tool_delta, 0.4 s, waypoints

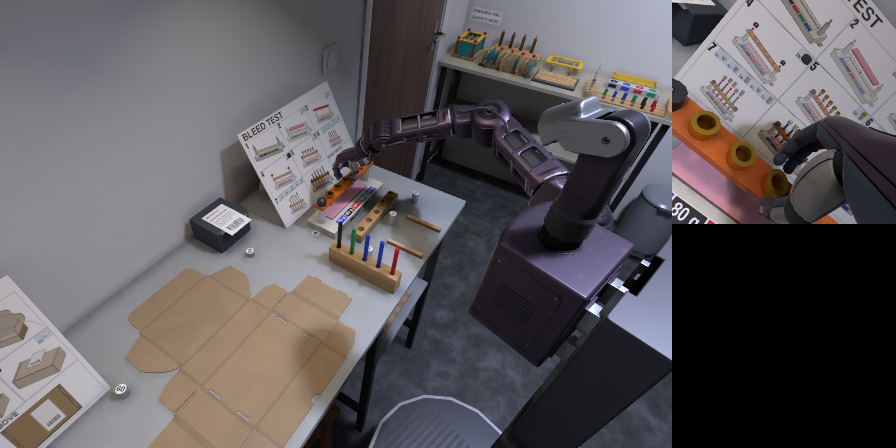R 49 733 979, -1 100 0, -83 -1 55, 32, tips 12 17 105, 20 61 105, 5 62 106, -8 34 53, -18 33 47. Base. Camera 843, 2 69 73, 100 -3 0

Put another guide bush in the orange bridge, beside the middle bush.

R499500492500500500501t500500500i500500500m500500500r500500502l501500503 B500500500
